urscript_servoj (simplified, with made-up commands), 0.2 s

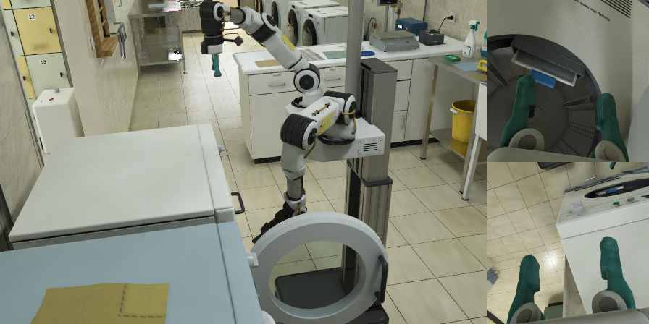R joints 17 38 81 65 141 -105 -130, 440 19 1380, 0 0 -100, 0 100 0, 72. L joints 48 79 8 117 -29 -48 -13, 365 304 820, 64 -2 -77, -12 99 -12, 72. Torso joints 809. Camera 571 1564 1798, -12 -89 -45, -99 16 -5
right: servoj([0.3026, 0.6597, 1.4196, 1.1297, 2.4647, -1.8288, -2.2642])
right: rq_move(0)
left: servoj([0.8351, 1.3797, 0.1439, 2.0483, -0.5115, -0.8321, -0.2261])
left: rq_move(0)
set_torso([0.809])

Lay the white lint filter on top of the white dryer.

right: servoj([0.3022, 0.6592, 1.4200, 1.1286, 2.4650, -1.8298, -2.2644])
left: servoj([0.6788, 1.3566, 0.1955, 1.9949, -0.3618, -0.8305, -0.3219])
